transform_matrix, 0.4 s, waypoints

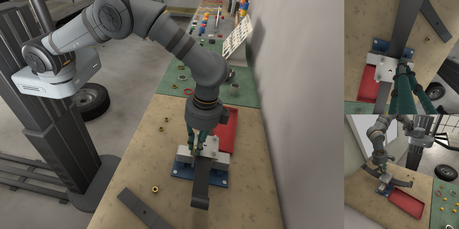R 640 -145 161, -1 0 -100, -51 -86 1, 18. Base. Camera 633 -539 669, -14 72 -68, 98 21 2
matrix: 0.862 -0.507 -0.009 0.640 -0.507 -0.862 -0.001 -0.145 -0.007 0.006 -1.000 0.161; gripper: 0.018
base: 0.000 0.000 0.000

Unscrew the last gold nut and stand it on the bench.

matrix: 0.933 0.359 -0.007 0.641 0.359 -0.934 -0.002 -0.146 -0.008 0.000 -1.000 0.161; gripper: 0.014
